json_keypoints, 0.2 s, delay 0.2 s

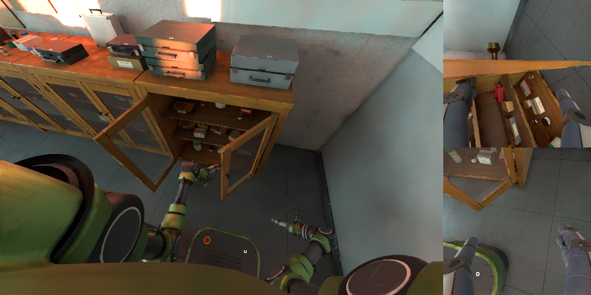R 355 -309 509, 48 22 -85, 31 -95 -8, 126, tips 0 -75 146, 12 74 147, -12 74 147. L 504 152 602, 52 -64 -56, -35 44 -83, 126, tips 0 75 146, 12 -75 147, -12 -74 146. Camera 103 17 1472, 57 14 -81, 24 -97 0
{"right": {"points": [297.8, -335.5, 611.6, 332.6, -239.6, 515.1, 377.2, -378.3, 503.8], "thumb": [0.0, -74.8, 145.6], "index": [11.5, 73.6, 146.7], "middle": [-11.5, 73.6, 146.7]}, "left": {"points": [441.6, 229.1, 669.2, 477.8, 183.8, 541.3, 529.6, 119.9, 662.0], "thumb": [0.0, 75.1, 145.5], "index": [11.5, -74.5, 146.8], "middle": [-11.5, -73.5, 146.3]}}

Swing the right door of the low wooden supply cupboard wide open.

{"right": {"points": [298.2, -335.4, 611.5, 332.9, -239.4, 515.0, 377.6, -378.1, 503.8]}, "left": {"points": [379.8, 133.6, 677.2, 411.4, 93.1, 546.4, 464.6, 22.5, 662.7], "index": [11.5, -74.4, 146.9], "middle": [-11.5, -73.6, 146.2]}}
